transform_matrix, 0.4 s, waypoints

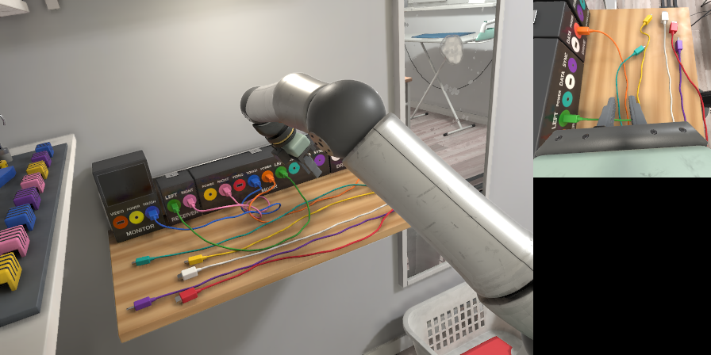R 613 -168 90, -11 -50 -86, -98 22 0, 24. Base. Camera -17 473 482, 72 -57 -40, -66 -73 -15
matrix: -0.192 -0.975 -0.110 0.613 -0.835 0.221 -0.504 -0.168 0.516 -0.004 -0.857 0.090; gripper: 0.024
base: 0.000 0.000 0.000

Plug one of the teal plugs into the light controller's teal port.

matrix: -0.538 -0.780 -0.320 0.558 -0.672 0.626 -0.395 -0.258 0.509 0.002 -0.861 0.090
